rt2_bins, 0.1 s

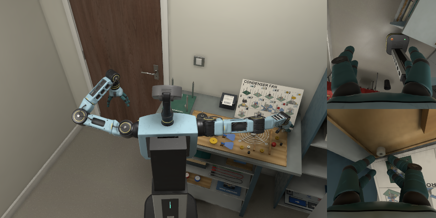R 329 -843 47, 38 -43 -82, 74 67 0, 25, tips 19 -21 131, 19 21 131, -19 21 131, -19 -21 131. L 339 321 314, 0 0 -100, 0 -100 0, 112, tips 19 66 131, 19 -66 131, -19 -66 131, -19 66 131. Base. Camera -943 -9 1457, 73 2 -69, -1 -100 -4

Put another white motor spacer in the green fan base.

0 128 127 126 128 128 128 196 128 128 128 128 128 128 128 128 128 128 128 128 128 128 128 128 128 128 0 128 128 128 128 128 128 128 128 128 128 128 128 128 128 128
